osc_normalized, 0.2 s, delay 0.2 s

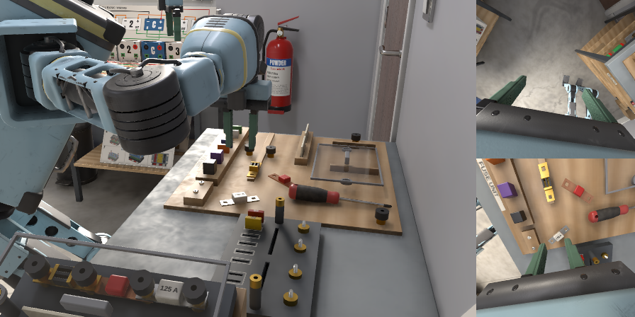R 405 -340 931, -1 0 -100, 85 -53 0, 36. L 418 369 1046, 0 0 -100, 0 -100 0, 110. Base. Camera 128 -1147 1255, 29 87 -39, 95 -32 0

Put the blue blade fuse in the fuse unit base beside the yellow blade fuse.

[0.053, 0.299, 0.015, 0.003, -0.003, 0.007, 0.35, 0.000, 0.000, 0.000, 0.000, 0.000, 0.000, -1.00, 0.000, 0.000, 0.000]
